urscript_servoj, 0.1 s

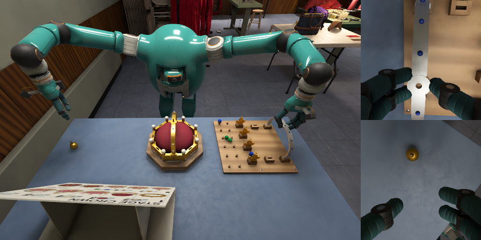R joints 133 85 -100 85 110 -91 165, 545 -380 988, 0 0 -100, -77 -64 0, 40, tips 0 -29 146, 12 28 147, -12 28 146. L joints 98 104 -73 87 -76 89 -77, 471 527 929, -1 0 -100, 10 -100 0, 16, tips 0 17 145, 12 -16 146, -12 -17 146. Torso joints 388. Base. Camera 988 157 1421, -71 -10 -70, -12 99 -2
servoj([2.3169, 1.4853, -1.7477, 1.4753, 1.9233, -1.5816, 2.8764]) # right
rq_move(175) # right
set_thumb([0.000, -0.029, 0.146]) # right
set_index([0.012, 0.028, 0.147]) # right
set_middle([-0.012, 0.028, 0.146]) # right
servoj([1.7109, 1.8084, -1.2683, 1.5149, -1.3214, 1.5534, -1.3422]) # left
rq_move(222) # left
set_thumb([0.000, 0.017, 0.145]) # left
set_index([0.012, -0.016, 0.146]) # left
set_middle([-0.012, -0.017, 0.146]) # left
set_torso([0.388])
set_base([0.000, 0.000, 0.0000])

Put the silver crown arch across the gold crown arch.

servoj([2.3247, 1.4963, -1.7974, 1.4479, 1.9302, -1.5582, 2.9885]) # right
set_index([0.012, 0.028, 0.146]) # right
servoj([1.7091, 1.8067, -1.2699, 1.5139, -1.3216, 1.5519, -1.3425]) # left
rq_move(251) # left
set_thumb([0.000, 0.003, 0.139]) # left
set_index([0.012, -0.005, 0.142]) # left
set_middle([-0.012, -0.005, 0.142]) # left
set_torso([0.389])
set_base([0.000, 0.000, 0.0001])
